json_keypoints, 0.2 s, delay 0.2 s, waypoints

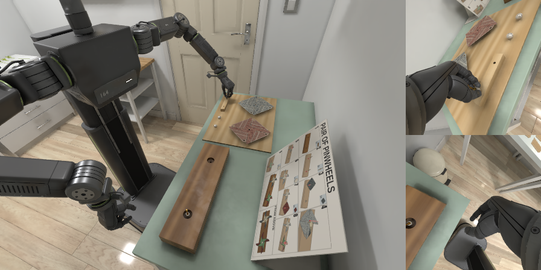R 435 -294 905, -1 60 -80, 1 -80 -60, 8, tips 12 25 105, 13 54 105, 5 37 62, -8 34 56, -18 33 50. L 317 559 812, 0 0 -100, -96 29 0, 4, tips 13 -29 104, 20 -44 104, 4 -47 106, -8 -36 47, -18 -35 43. Base. Camera 782 -376 1438, -43 60 -67, 84 54 -6
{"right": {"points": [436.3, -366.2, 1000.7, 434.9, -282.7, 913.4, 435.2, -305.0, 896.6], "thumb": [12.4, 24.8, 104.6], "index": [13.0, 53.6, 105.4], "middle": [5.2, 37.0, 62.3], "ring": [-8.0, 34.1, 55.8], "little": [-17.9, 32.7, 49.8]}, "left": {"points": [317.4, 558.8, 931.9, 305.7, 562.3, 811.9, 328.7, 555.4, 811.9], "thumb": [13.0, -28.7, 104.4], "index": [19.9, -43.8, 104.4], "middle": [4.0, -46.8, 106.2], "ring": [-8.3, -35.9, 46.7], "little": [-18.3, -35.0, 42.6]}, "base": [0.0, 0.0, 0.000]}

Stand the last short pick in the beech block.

{"right": {"points": [436.1, -366.4, 1000.7, 434.8, -282.9, 913.4, 435.0, -305.2, 896.6], "thumb": [12.4, 24.6, 104.9], "index": [12.4, 53.4, 105.8], "middle": [5.5, 36.2, 63.0], "ring": [-8.0, 34.1, 54.9], "little": [-17.8, 32.7, 49.6]}, "left": {"points": [317.0, 559.2, 960.5, 307.4, 562.2, 840.5, 326.5, 556.4, 840.5], "thumb": [13.6, -42.0, 100.1], "index": [18.2, -39.5, 103.2], "middle": [4.2, -36.9, 101.4], "ring": [-8.4, -35.4, 47.2], "little": [-17.9, -35.0, 42.5]}, "base": [0.0, 0.2, 0.000]}
